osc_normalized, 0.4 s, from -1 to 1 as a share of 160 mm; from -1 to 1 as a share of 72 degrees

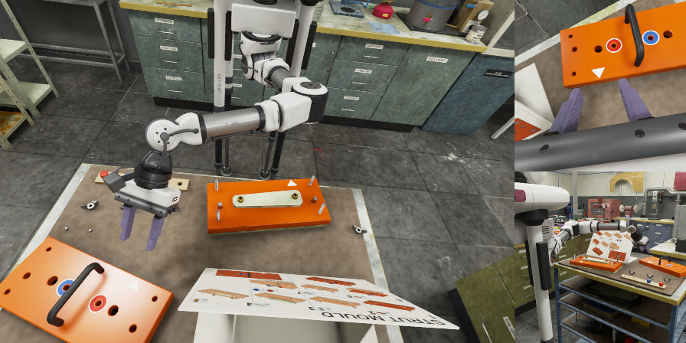R 901 -213 138, 62 -18 -76, -27 -96 0, 50. Base. Camera 1126 -7 649, -65 4 -76, -5 99 10

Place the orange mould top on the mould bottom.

[0.376, -0.441, -0.006, -0.003, 0.002, -0.022, 0.09, 0.000, 0.000, 0.000]
